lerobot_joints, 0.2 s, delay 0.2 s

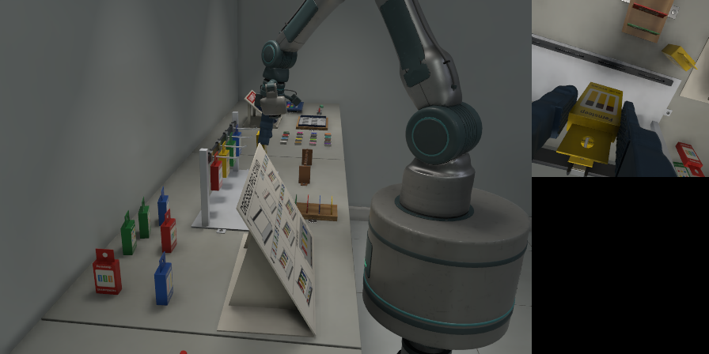R joints 30 24 110 9 39 -46, 505 -241 222, 16 3 -99, -16 99 1, 49. Torso joints 220. Base. Camera 127 1090 611, 25 -90 -34, -96 -27 1
{"j1.pos": 29.6, "j2.pos": 24.1, "j3.pos": 109.9, "j4.pos": 9.5, "j5.pos": 39.3, "j6.pos": -45.6, "grip.pos": 54, "t1.pos": 220.0, "forward.pos": 0.0, "left.pos": 0.0, "turn_left.pos": 0.0}

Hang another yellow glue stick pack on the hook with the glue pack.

{"j1.pos": 30.0, "j2.pos": 29.9, "j3.pos": 110.6, "j4.pos": 10.6, "j5.pos": 32.6, "j6.pos": -47.5, "grip.pos": 44, "t1.pos": 220.1, "forward.pos": 0.1, "left.pos": 0.0, "turn_left.pos": 0.0}
